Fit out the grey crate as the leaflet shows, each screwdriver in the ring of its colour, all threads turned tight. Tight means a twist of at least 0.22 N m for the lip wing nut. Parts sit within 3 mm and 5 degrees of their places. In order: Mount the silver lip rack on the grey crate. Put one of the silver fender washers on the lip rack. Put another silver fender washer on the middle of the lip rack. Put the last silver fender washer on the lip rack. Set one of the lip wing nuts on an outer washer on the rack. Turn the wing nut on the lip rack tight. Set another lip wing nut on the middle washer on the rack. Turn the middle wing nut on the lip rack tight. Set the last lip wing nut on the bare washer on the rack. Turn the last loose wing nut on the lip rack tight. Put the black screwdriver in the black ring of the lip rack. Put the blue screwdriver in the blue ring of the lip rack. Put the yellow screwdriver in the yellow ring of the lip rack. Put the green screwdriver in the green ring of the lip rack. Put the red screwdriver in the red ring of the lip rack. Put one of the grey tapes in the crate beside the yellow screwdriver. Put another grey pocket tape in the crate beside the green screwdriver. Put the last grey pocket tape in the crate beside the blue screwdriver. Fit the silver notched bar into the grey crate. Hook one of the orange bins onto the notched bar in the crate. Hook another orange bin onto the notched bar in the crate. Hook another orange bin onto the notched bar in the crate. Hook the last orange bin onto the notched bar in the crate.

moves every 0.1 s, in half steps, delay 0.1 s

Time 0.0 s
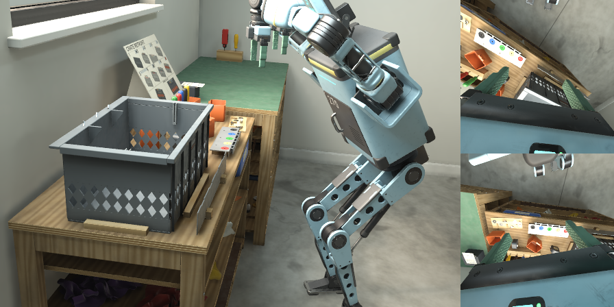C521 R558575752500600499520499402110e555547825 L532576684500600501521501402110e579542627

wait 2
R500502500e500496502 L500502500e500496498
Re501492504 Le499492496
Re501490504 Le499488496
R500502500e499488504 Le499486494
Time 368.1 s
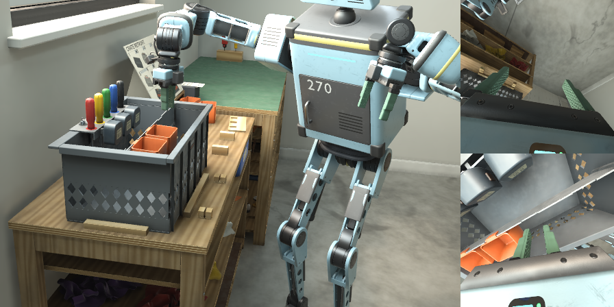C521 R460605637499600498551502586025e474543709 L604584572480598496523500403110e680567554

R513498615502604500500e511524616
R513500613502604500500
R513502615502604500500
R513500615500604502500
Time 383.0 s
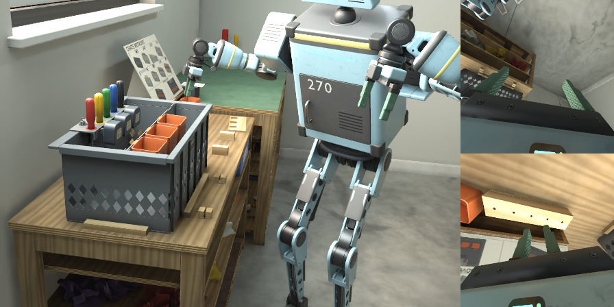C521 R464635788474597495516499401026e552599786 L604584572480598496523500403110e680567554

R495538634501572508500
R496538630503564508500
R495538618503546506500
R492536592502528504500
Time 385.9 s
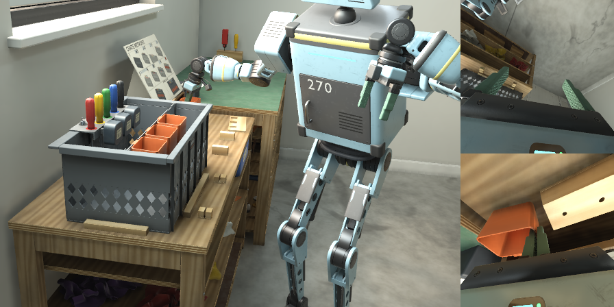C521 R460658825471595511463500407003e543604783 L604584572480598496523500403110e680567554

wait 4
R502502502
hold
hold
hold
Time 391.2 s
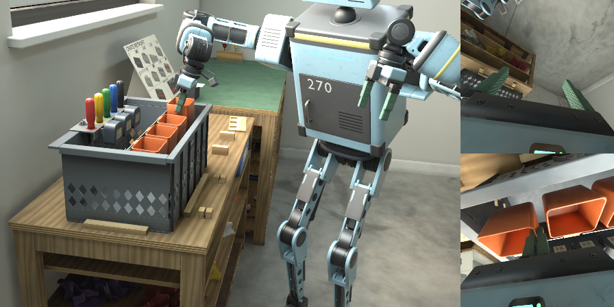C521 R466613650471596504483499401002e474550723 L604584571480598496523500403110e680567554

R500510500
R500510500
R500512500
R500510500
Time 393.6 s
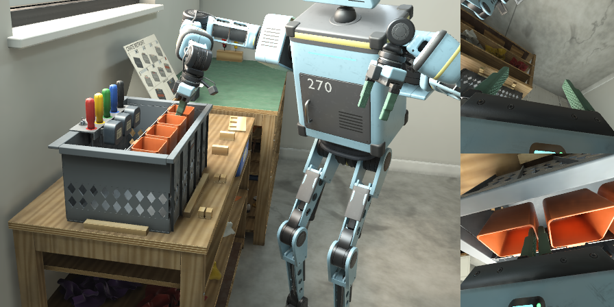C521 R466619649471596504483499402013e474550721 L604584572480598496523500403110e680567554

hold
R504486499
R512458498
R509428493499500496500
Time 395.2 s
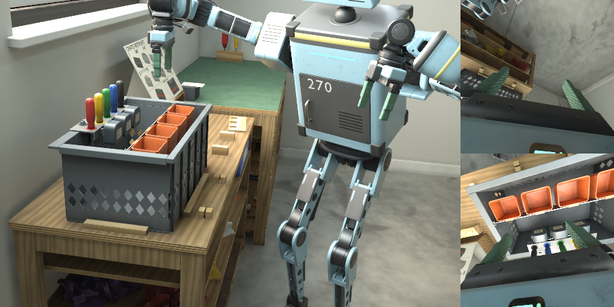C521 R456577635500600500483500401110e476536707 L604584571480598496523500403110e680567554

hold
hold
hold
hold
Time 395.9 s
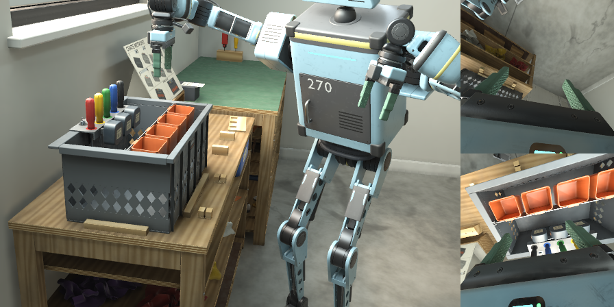C521 R455577635500600500483500401110e476536707 L604584572480598496523500403110e680567554

done
